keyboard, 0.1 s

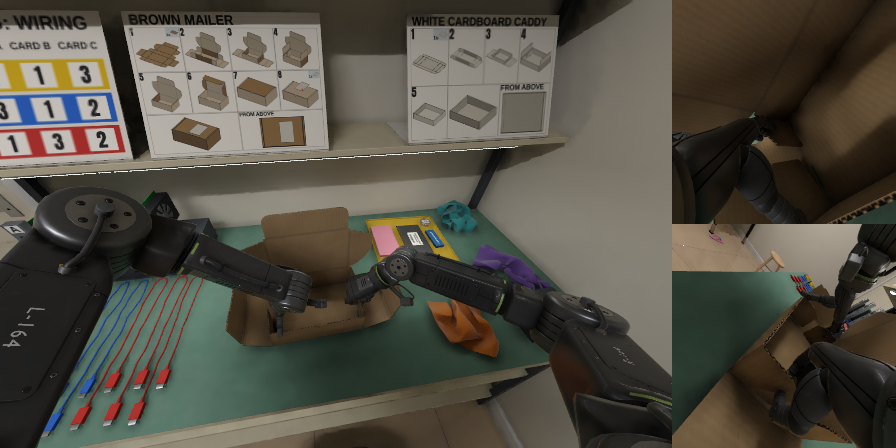R 60 586 343, -3 99 16, -98 0 -17, 1, tips 15 28 91, 16 44 92, 5 38 52, -8 35 47, -19 36 43. L -158 568 298, -30 92 -25, 33 -15 -93, 81, tips 12 30 91, 19 -107 92, 2 -108 93, -11 -108 90, -25 -102 73. Base. Head -8 40. Camera 629, 0 65 76, 100 0 0

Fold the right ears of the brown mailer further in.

R> z13 thumb -1 -5 0 index -1 7 0 middle 0 0 2 ring 0 0 2 little 0 -1 1 L> thumb 0 -1 0 index 3 -1 0 middle -3 0 0
